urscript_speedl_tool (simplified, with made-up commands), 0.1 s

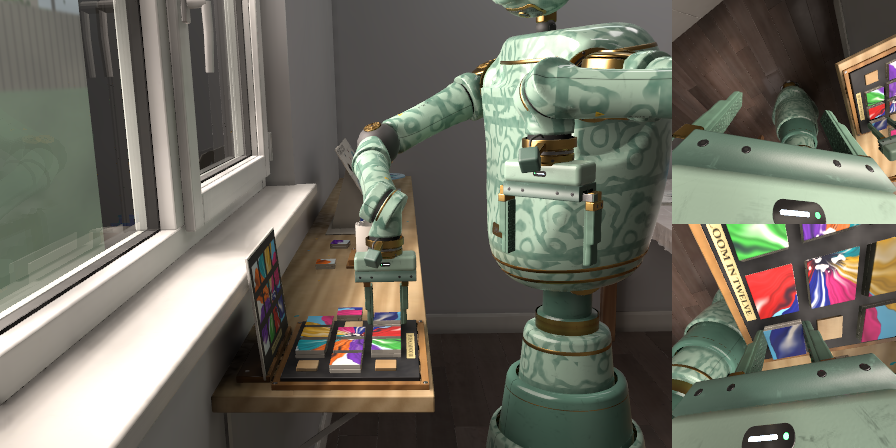R 76 439 1284, 0 100 -1, -100 0 8, 49. L 277 240 955, 0 100 0, -70 0 71, 110. Base. Camera 480, -1 20 98, 100 4 0

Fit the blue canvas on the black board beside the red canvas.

right: speedl(in_tool([0.000, 0.000, 0.020, 0.00, 0.00, 0.00]), a=5)
right: rq_move(163)
left: speedl(in_tool([0.000, 0.000, 0.000, 0.00, 0.00, 0.00]), a=5)
left: rq_move(0)
set_base([0.000, 0.000, 0.00])
